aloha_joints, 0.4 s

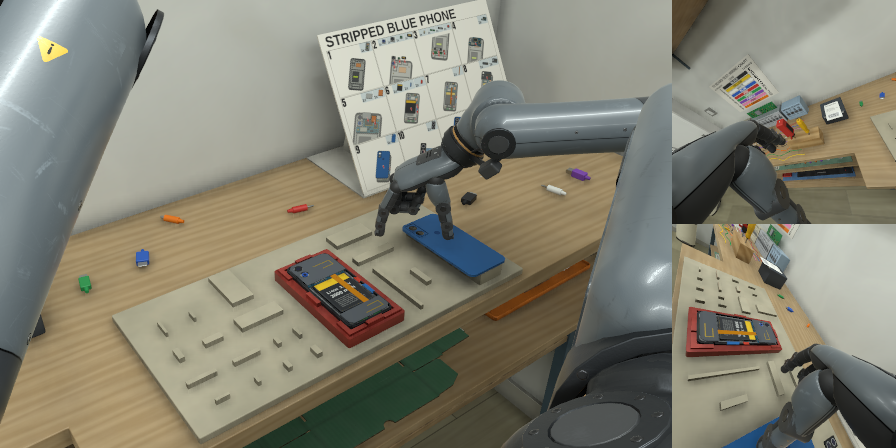R joints -41 68 19 126 66 -45 1, 404 -448 72, -1 -1 -100, 97 24 -1, 60, tips 17 -5 124, 28 98 125, 6 44 75, -13 40 66. L joints 59 75 -25 130 75 -98 61, 517 194 406, 0 0 -100, -100 0 0, 96, tips 17 13 122, 29 -106 123, 6 -107 125, -18 -107 121. Torso joints 698. Base. Camera 125 413 662, 36 -76 -55, -90 -43 1
[1.035, 1.301, -0.429, 2.264, 1.309, -1.715, 1.070, 1.00, 0.017, 0.013, 0.122, 0.029, -0.106, 0.123, 0.006, -0.107, 0.125, -0.018, -0.107, 0.121, -0.722, 1.188, 0.334, 2.195, 1.144, -0.780, 0.019, 0.62, 0.017, -0.005, 0.124, 0.028, 0.098, 0.125, 0.006, 0.044, 0.075, -0.013, 0.040, 0.066, 0.698, 0.000, 0.000, 0.000]

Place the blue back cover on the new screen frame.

[1.035, 1.302, -0.428, 2.262, 1.309, -1.715, 1.068, 1.00, 0.017, 0.013, 0.122, 0.029, -0.106, 0.123, 0.006, -0.107, 0.125, -0.018, -0.107, 0.121, -0.771, 1.180, 0.491, 2.013, 1.689, -0.923, -0.762, 0.62, 0.017, -0.006, 0.124, 0.029, 0.098, 0.125, 0.006, 0.044, 0.075, -0.013, 0.040, 0.066, 0.697, 0.000, 0.000, 0.000]
